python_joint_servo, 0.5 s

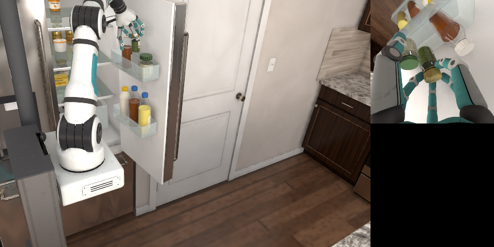R joints -60 29 61 -25 70 53, 499 554 1575, 51 10 -85, 84 16 52, 79, tips 0 -90 147, 23 -9 146, 15 22 145, -15 22 146, -23 -8 146. Torso joints 991. Camera -143 -858 2019, 49 70 -51, 84 -53 9
arm.servo_j([-1.039, 0.506, 1.056, -0.432, 1.225, 0.930])
arm.gripper.move(0.079)
arm.move_thumb(0.000, -0.090, 0.147)
arm.move_index(0.023, -0.009, 0.146)
arm.move_middle(0.015, 0.022, 0.145)
arm.move_ring(-0.015, 0.022, 0.146)
arm.move_little(-0.023, -0.008, 0.146)
torso.move(0.991)

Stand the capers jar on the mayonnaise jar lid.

arm.servo_j([-0.966, 0.391, 1.179, -0.416, 1.193, 0.877])
arm.move_index(0.018, -0.006, 0.144)
arm.move_middle(0.015, 0.021, 0.146)
arm.move_ring(-0.015, 0.022, 0.147)
arm.move_little(-0.018, -0.006, 0.144)
